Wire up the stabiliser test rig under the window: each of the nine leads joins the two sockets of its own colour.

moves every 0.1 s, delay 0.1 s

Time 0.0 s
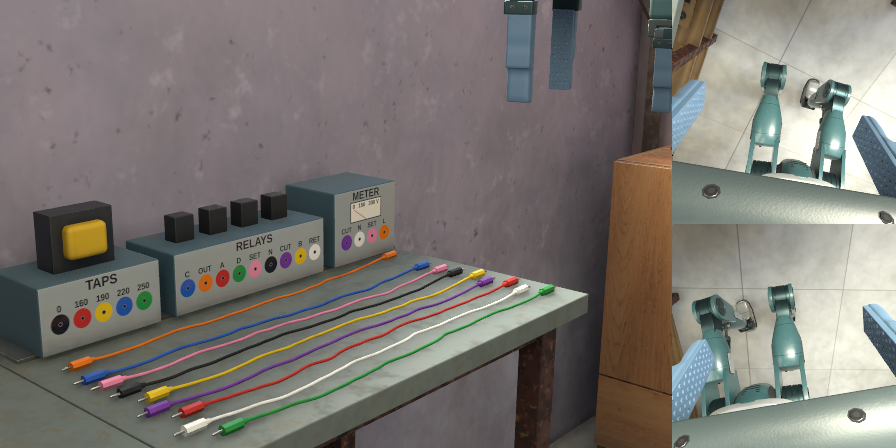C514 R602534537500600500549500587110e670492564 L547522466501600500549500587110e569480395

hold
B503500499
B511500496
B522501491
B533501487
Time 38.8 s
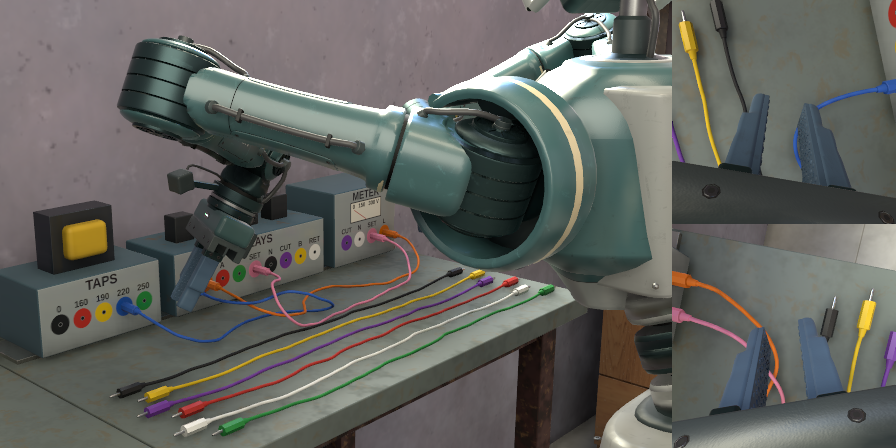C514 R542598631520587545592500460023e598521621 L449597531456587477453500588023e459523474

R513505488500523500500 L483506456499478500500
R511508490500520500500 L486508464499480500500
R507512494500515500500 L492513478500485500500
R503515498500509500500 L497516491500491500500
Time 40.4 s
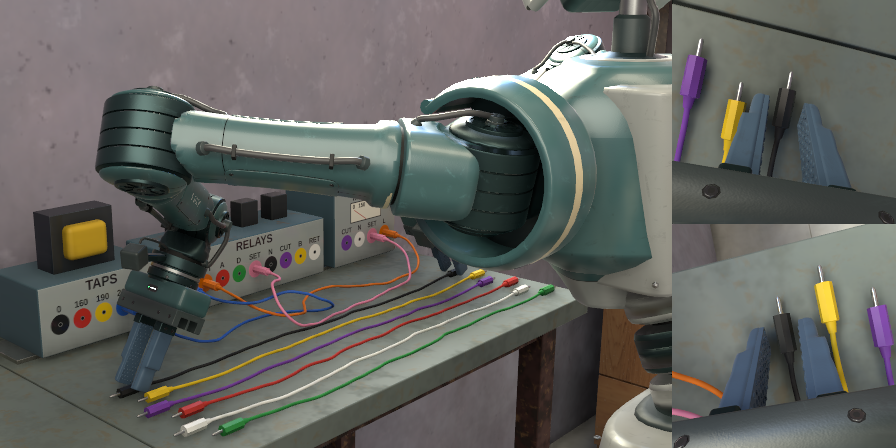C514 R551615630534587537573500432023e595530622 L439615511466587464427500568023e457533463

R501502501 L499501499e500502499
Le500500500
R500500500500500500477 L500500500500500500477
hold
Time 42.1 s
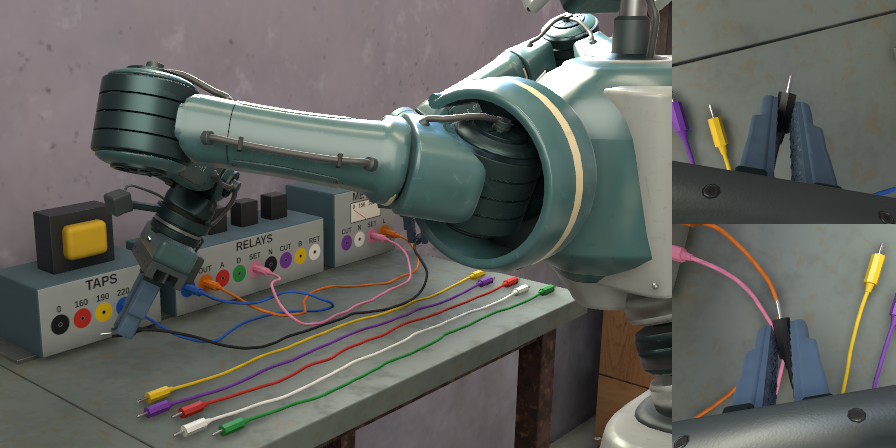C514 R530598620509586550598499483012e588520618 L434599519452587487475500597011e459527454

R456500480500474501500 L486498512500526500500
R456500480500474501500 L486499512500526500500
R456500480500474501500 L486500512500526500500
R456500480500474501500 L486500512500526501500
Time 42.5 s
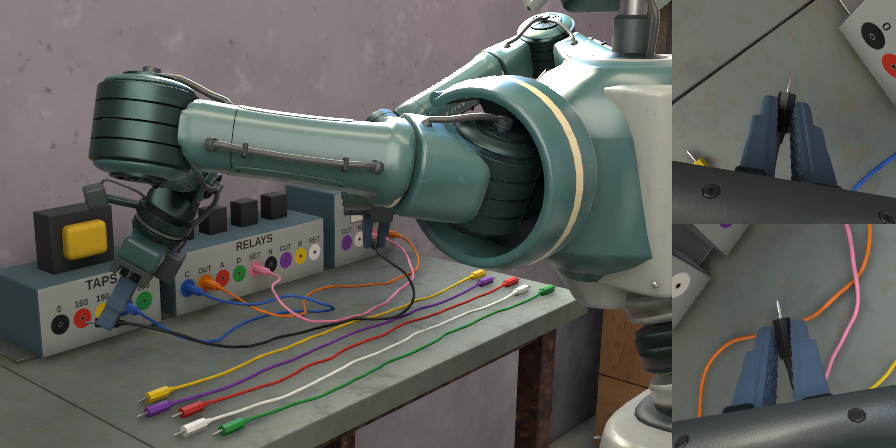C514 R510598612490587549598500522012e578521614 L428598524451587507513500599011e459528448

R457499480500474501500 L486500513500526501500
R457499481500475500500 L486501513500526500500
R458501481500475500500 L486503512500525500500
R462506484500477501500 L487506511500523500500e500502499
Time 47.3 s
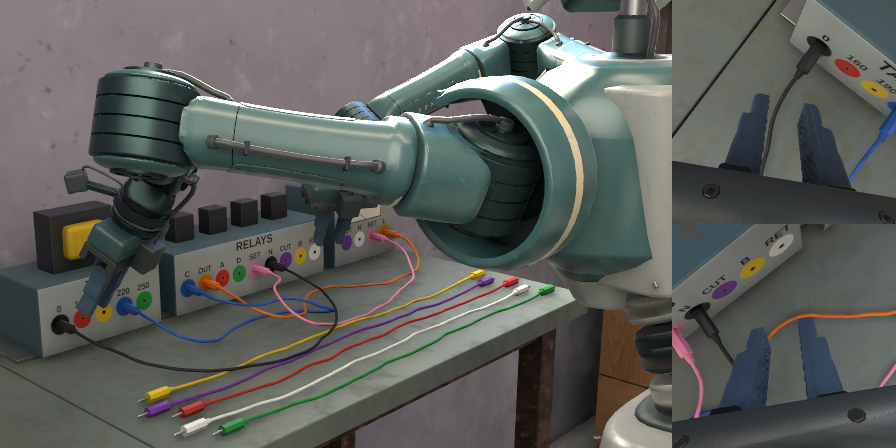C514 R502596610485586548595500530023e575520612 L426596528451586511522500597023e459526450

R548502513500526499500 L522502486500474500500e499494513
R548502513500526499500 L522503486500474500500
R548502514500526499500 L522502486500474500500
R548502514500526499500e525498510 L523503486500474499500
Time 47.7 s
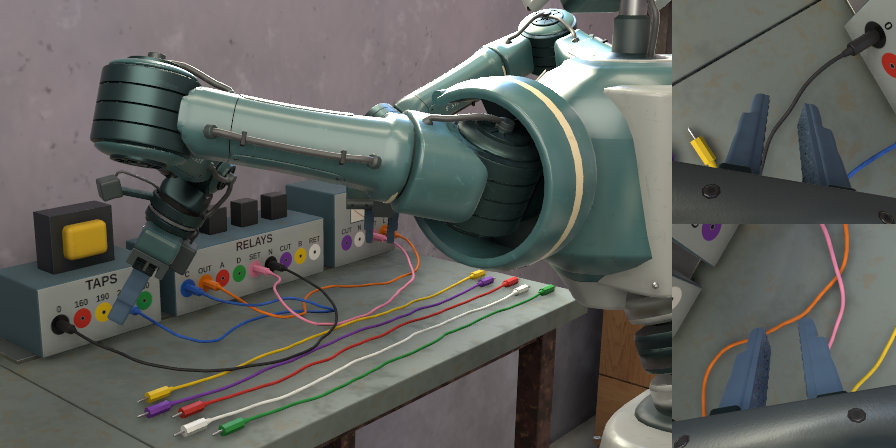C514 R523596615504586550600500492023e585519616 L436596522450586492484500599023e459525455

R548503513500526500500e526498509 L522503486500474500500
R548503513500525500500 L522503486500474500500
R546503512499525499500 L522504487500475500500
R540505511499523499500 L519506488500477500500
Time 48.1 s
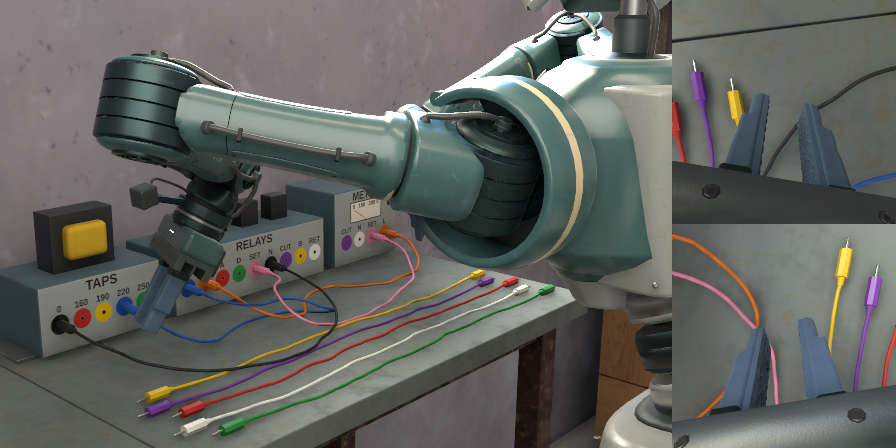C514 R544597620522587545590501456023e597519620 L445597516457586474449500586023e458525460

R533508509500520500500 L515509490500480500500
R520513505500514500500 L509512494500485500500
R509516502500509499500 L505515497500491499500
R502512500500505499500 L501511499500496499500
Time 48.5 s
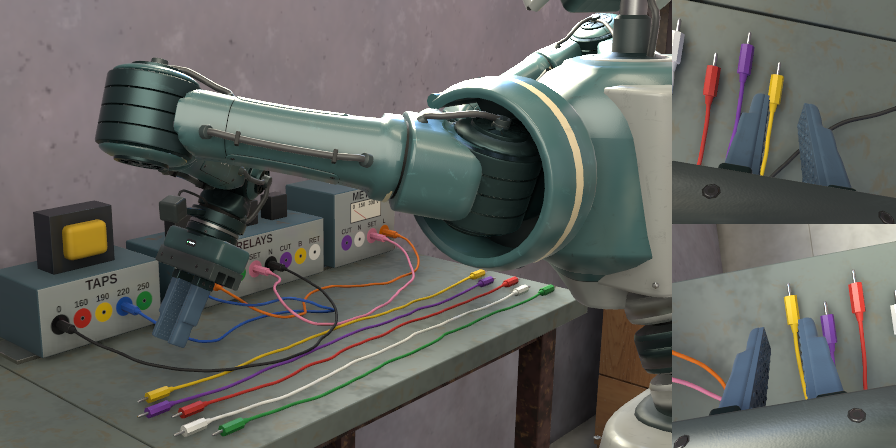C514 R556602623533587537575500434023e602522622 L451602512465586464428500569023e458528462

hold
hold
hold
R502508503500499500500 L498508497
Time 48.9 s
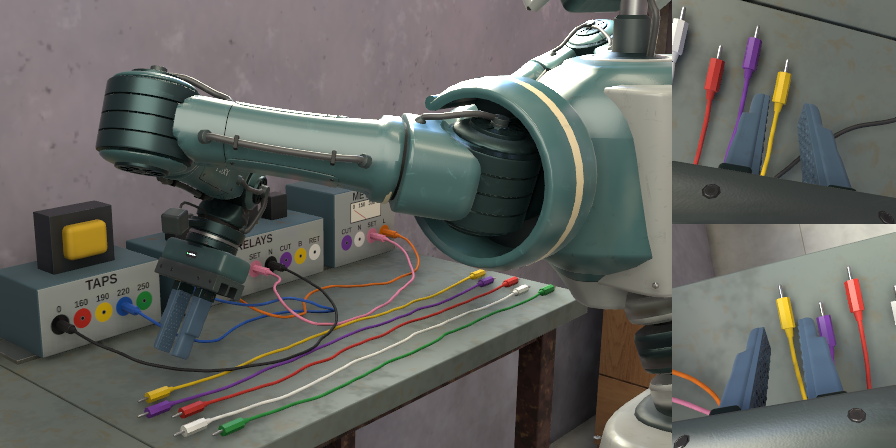C514 R556604623534587537573500432023e601523622 L451604512466587463427501568023e458528463

R505517505 L495517494501499500500
R507523507500499500500 L493523492
R507523508e506517504 L493523491
R506518507e507517504 L494517493e500504499
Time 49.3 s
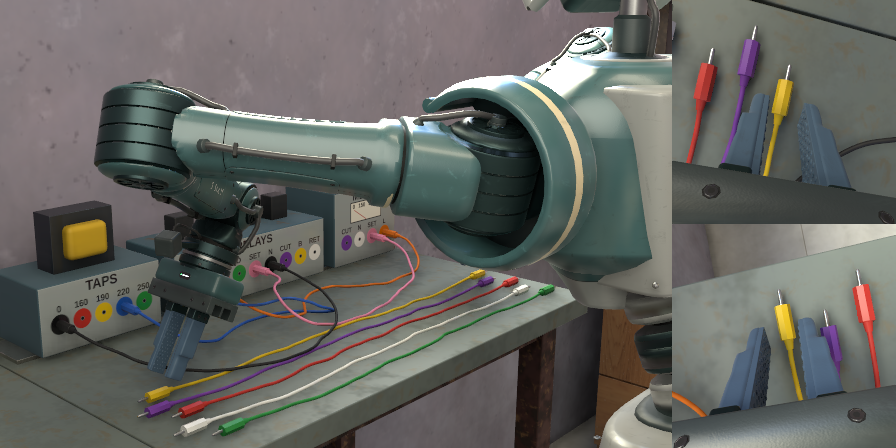C514 R558612626534587537574500433023e603528623 L449612509467587463426500567023e457532461

R504511505 L496510496
R502505502 L498504498
hold
hold
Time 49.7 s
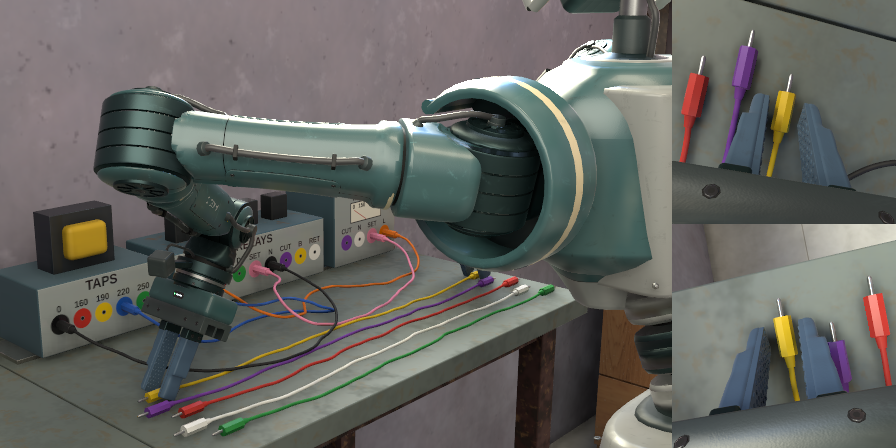C514 R560615627534587537574500433023e604531624 L447615508467587463426500567023e457532461

R500499500500500500477 L500500501500500500477
hold
L500500500
hold
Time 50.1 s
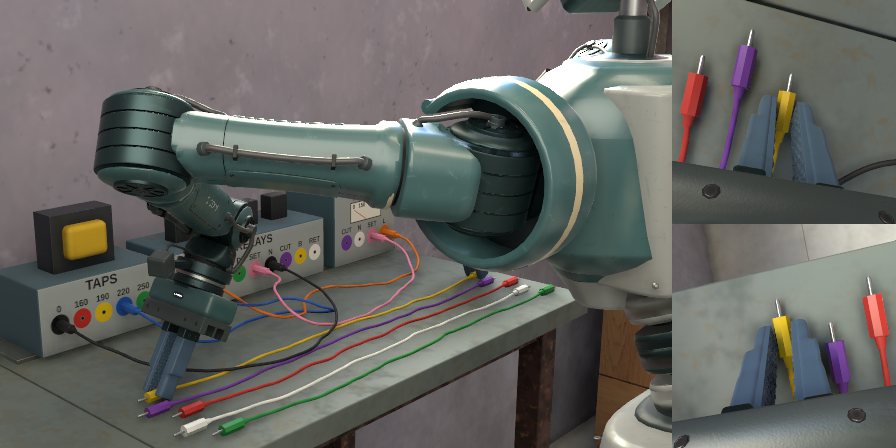C514 R560615627534587537574500433012e604531624 L447615508467587463426500567012e457533461

hold
hold
R498488498500496500500 L502488502500504500500
R495476496500491500500 L503476505500509500500
R490466494500486501500 L502468509500514501500
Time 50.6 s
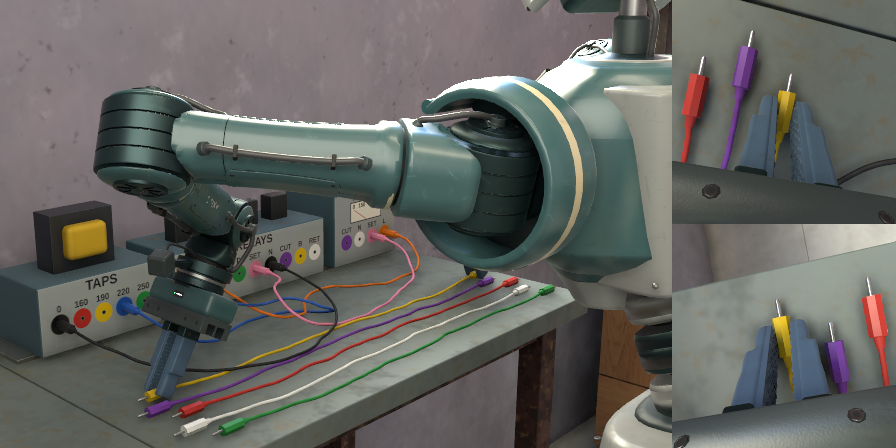C514 R559612626532587538577500436012e605528624 L448612508465587465429500570011e457530459

R483465493500481500500 L500467513499519501500
R473474492501478500500 L495475517499523500500
R464485491500475500500 L491484520500525500500
R460493491500474500500 L488492522500526500500
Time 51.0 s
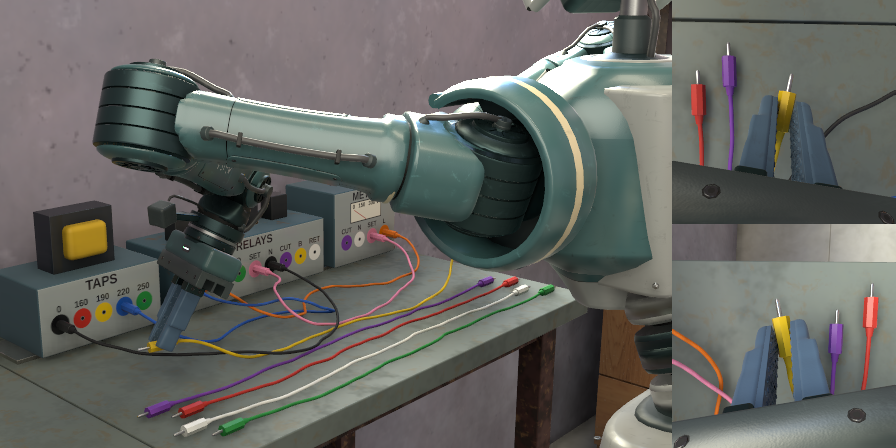C514 R548599623517587547594500465012e602523622 L446599515455587478457500590011e458526457

R458497492500474500500e477494494 L488496523500526500500
R457500492500474500500 L487498523500526500500
R457499492500475501500 L486499522500526500500e501497496
R458500491500475501500 L486499522500526500500
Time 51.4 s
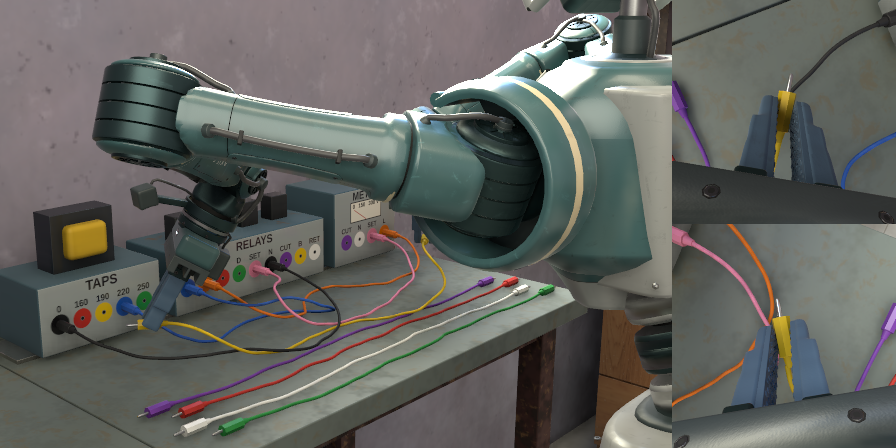C514 R530598620499587550600500502012e593521620 L441598525450587497494500600011e459525456

R458499492500474501500 L487499523500526500500
R458499491500474500500 L487500523500526500500
R458499491500474500500 L487500522500526500500
R458500491500474501500 L487500522500526500500
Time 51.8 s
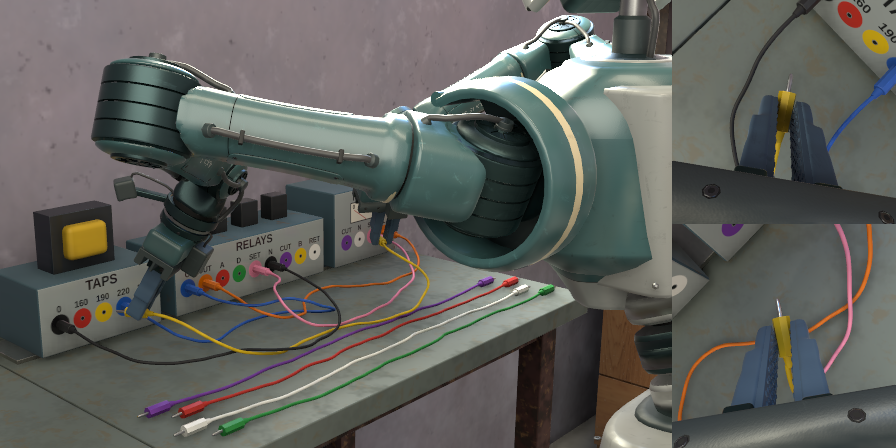C514 R514598617483587547594499535012e586522618 L436598534452587513528500596011e459525455

R459501492500475501500 L488502522500525500500
R463506494500477501500 L488505521500523500500
R468511497500480501500 L489510518500521500500
R479515501500486500500 L491515513500515501500
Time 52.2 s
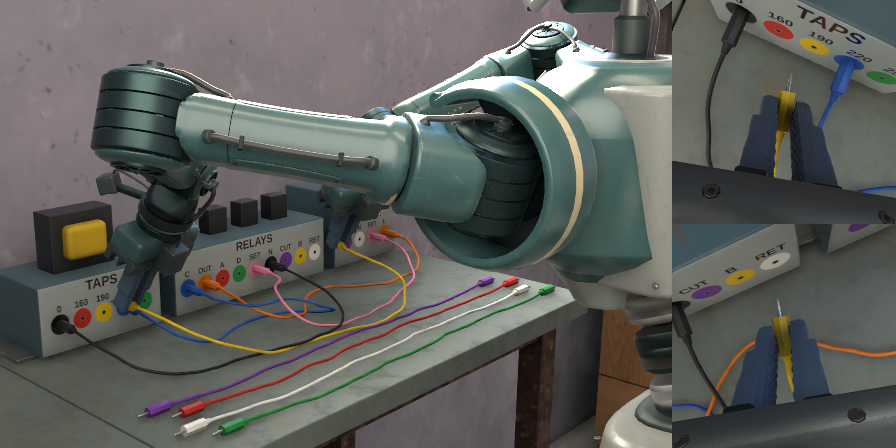C514 R497600614467587538575500566012e580526616 L431600543460587529559500581011e458528456

R489517504500492500500 L493517508500508501500e498506508
R496512503 L496511504500503500500e499502505
L499504501e500500501
Le500500501
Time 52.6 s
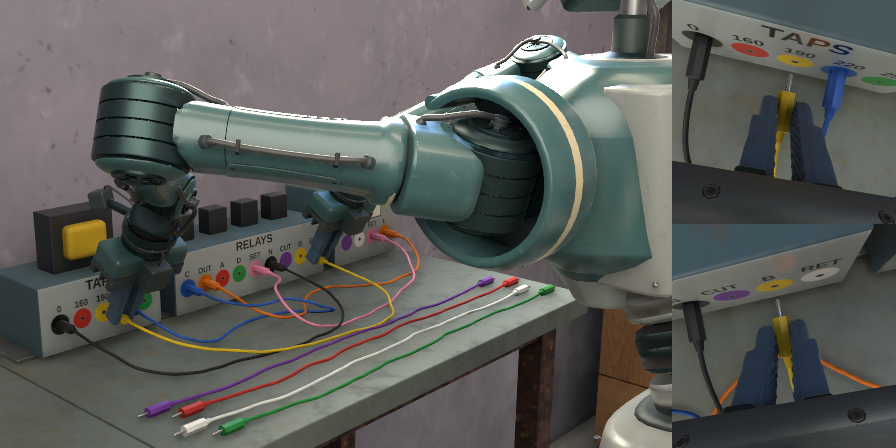C514 R492605615463587534568500573012e579529616 L428605546463587534568500574011e458529458

R501500500
hold
R499500502 L499500501
R496499504 L496500503
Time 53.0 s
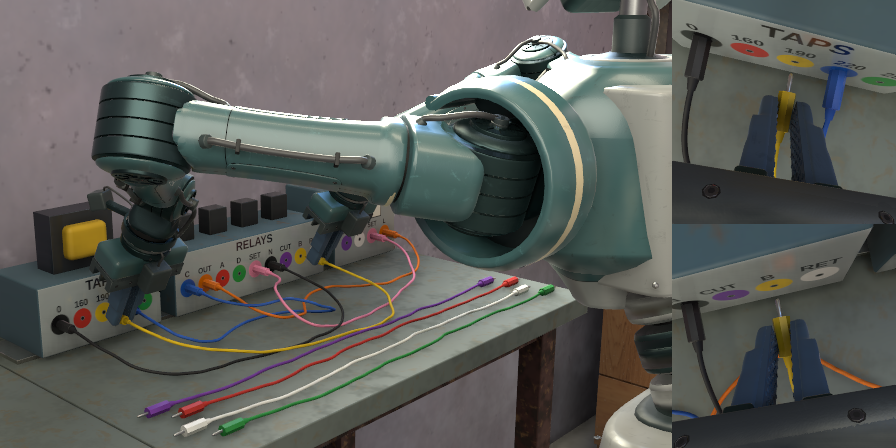C514 R492605615463587534568500573012e579529616 L428605547463587534568500574011e458529458

R493499506 L493500507
R490500508 L491500509
R488500511 L488500511
R486499513 L485499512
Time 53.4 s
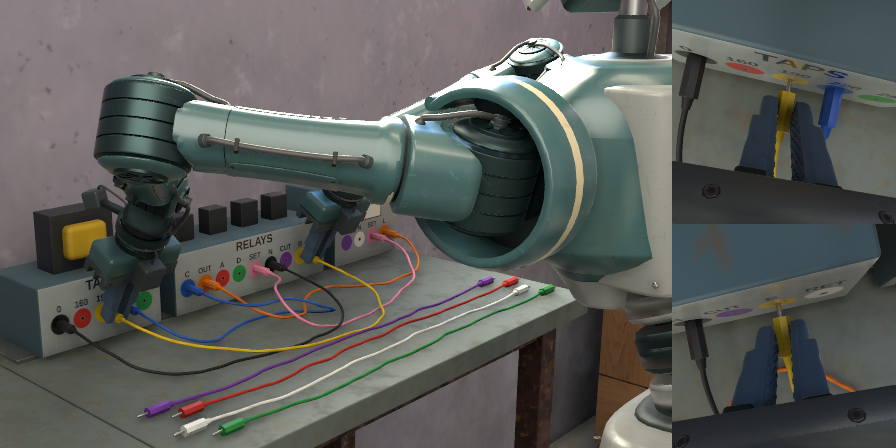C514 R489606618464587534568500573012e576530615 L425605550464587533568500574011e457530462

R489499510 L488499510501500501500
R492499507
hold
hold
R497499502 L496499502
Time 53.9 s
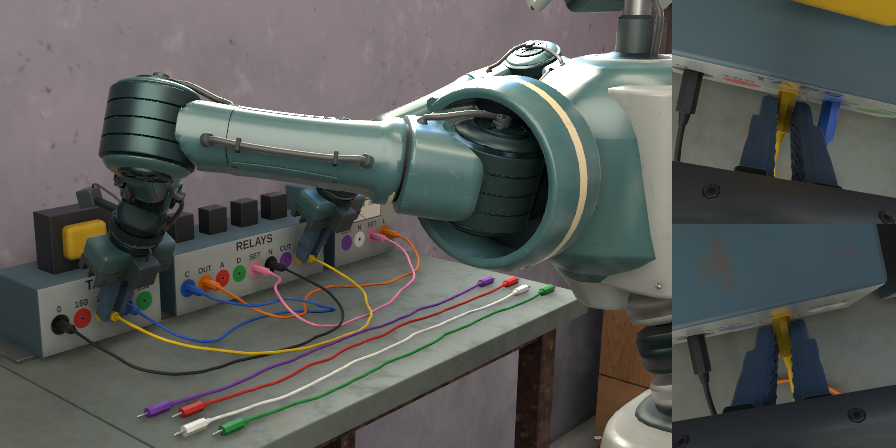C514 R488605619465588533568500573012e575531614 L424605550465588532568500573011e457530464

R501499499 L500499498
R502499498 L501499498
L501499498
hold
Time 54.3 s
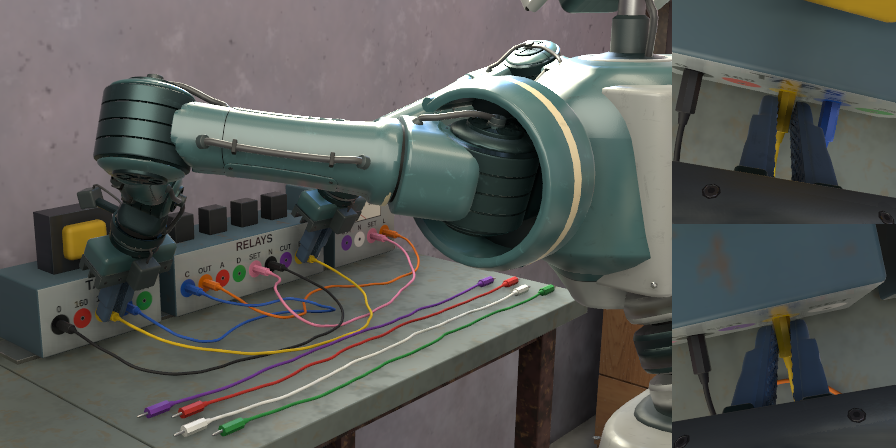C514 R488606619463587534568500573012e576530615 L424605550464587534568500573011e457530462

hold
R501498499500500500511 L500499499500500500511
R501498500
R500499500
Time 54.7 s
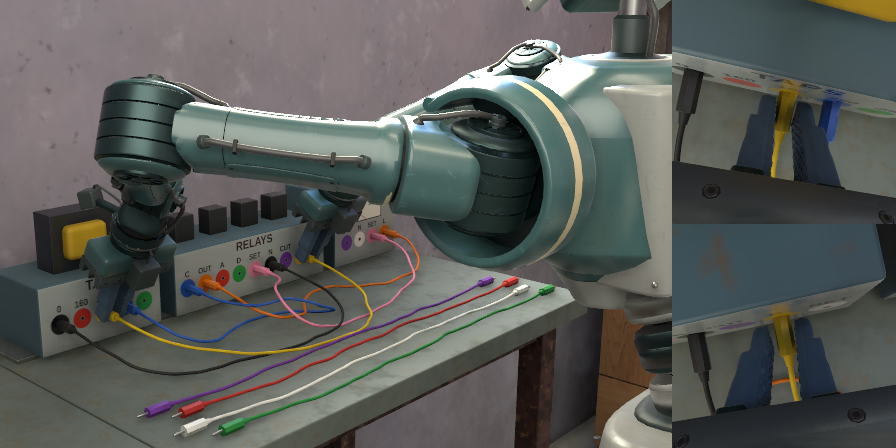C514 R488605619463587534568500573023e577530615 L424605550464587534568500573022e457530462

R501499499 L501498499500499500500
R505490496500504500500e502489499 L504490496500496500500
R510479493500508500500 L508480491500492500500
R518476491500514500500 L513477485500486500500
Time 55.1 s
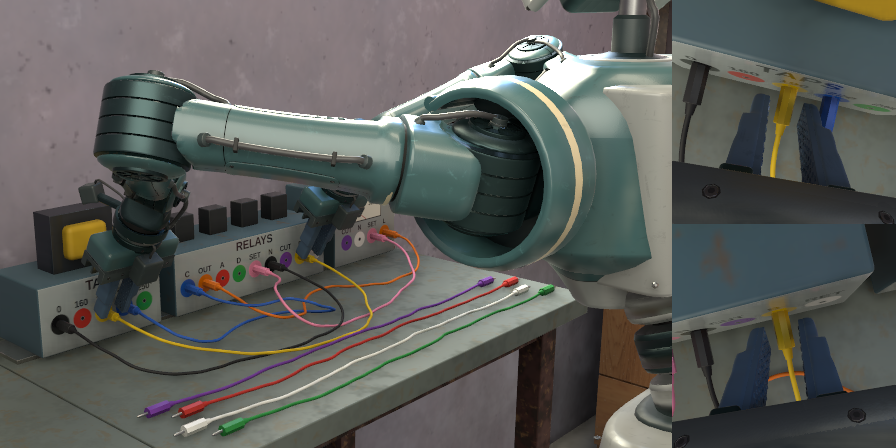C514 R490601617465586536572500569023e577526615 L426601548462587532564500577022e458528460

R528480493500519500500 L515480480500480500500e503487492
R535488496500523499500 L516488476500476500500e503489493
R540497498500525499500 L516496473500475500500e502494495
R541502499500526499500 L516501472500474500500e501497496
